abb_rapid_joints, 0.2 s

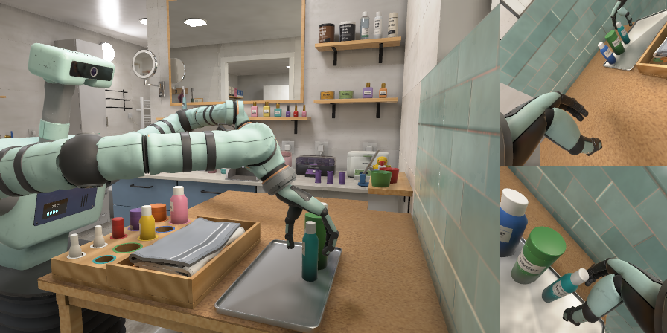R joints 115 25 -86 37 -119 74 -158, 759 -53 80, 0 0 -100, 100 -3 0, 52, tips 13 7 105, 18 71 106, 3 71 105. L joints 142 102 -113 111 115 -69 45, 534 349 154, 0 1 -100, -98 18 0, 42, tips 13 -12 105, 18 -66 106, 4 -67 105. Torso joints 144. Base. Camera 859 -653 307, -33 93 -14, 94 33 0
T_ROB_R: MoveAbsJ [114.6,25.0,-85.8,36.6,-119.5,74.4,-158.5], vmax, fine, tool0;
T_ROB_R: g_MoveTo 51.5;
T_ROB_R: Set_thumb [12.6,7.1,104.8];
T_ROB_R: Set_index [18.0,71.1,105.9];
T_ROB_R: Set_middle [3.0,71.4,105.3];
T_ROB_L: MoveAbsJ [141.9,102.1,-113.5,110.5,115.5,-69.3,44.9], vmax, fine, tool0;
T_ROB_L: g_MoveTo 41.7;
T_ROB_L: Set_thumb [12.5,-12.3,104.7];
T_ROB_L: Set_index [17.7,-66.4,105.8];
T_ROB_L: Set_middle [3.9,-66.7,105.3];
Set_torso [144.1];
Set_base [0.0,0.0,0.0];

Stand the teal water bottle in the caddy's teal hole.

T_ROB_R: MoveAbsJ [115.1,21.0,-85.7,31.3,-119.0,74.3,-159.8], vmax, fine, tool0;
T_ROB_R: g_MoveTo 51.2;
T_ROB_R: Set_thumb [12.7,6.9,104.8];
T_ROB_R: Set_index [18.0,71.3,105.9];
T_ROB_R: Set_middle [3.0,70.7,105.4];
T_ROB_L: Set_thumb [12.4,-11.8,104.7];
T_ROB_L: Set_index [17.6,-65.8,105.8];
T_ROB_L: Set_middle [3.9,-66.8,105.3];
Set_base [0.1,0.1,0.0];
